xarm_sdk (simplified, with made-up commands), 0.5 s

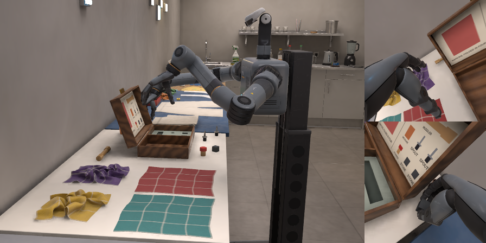R 599 -333 934, -7 16 -99, 89 45 1, 21, tips 16 26 123, 25 64 124, 6 64 124, -13 42 57. L 545 213 1117, 0 0 -100, -100 0 0, 96, tips 17 13 122, 29 -106 123, 6 -107 125, -18 -107 121. Base. Camera 555 1974 1415, -6 -98 -21, -100 6 1
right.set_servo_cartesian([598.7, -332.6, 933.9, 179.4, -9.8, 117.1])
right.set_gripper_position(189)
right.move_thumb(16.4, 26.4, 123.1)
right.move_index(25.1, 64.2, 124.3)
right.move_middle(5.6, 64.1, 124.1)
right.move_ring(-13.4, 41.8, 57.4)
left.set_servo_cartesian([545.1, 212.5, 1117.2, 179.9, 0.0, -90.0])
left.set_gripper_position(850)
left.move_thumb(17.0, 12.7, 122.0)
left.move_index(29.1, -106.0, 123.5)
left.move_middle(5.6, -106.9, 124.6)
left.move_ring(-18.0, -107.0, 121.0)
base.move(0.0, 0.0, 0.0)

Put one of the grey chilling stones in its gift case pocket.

right.set_servo_cartesian([521.5, -306.3, 975.1, 179.4, -10.2, 132.2])
right.set_gripper_position(61)
right.move_thumb(16.9, 38.3, 120.1)
right.move_index(24.6, 58.0, 122.7)
right.move_middle(5.6, 58.7, 122.2)
right.move_ring(-13.3, 41.7, 57.3)
left.set_servo_cartesian([544.6, 212.6, 1117.4, 180.0, 0.0, -90.0])
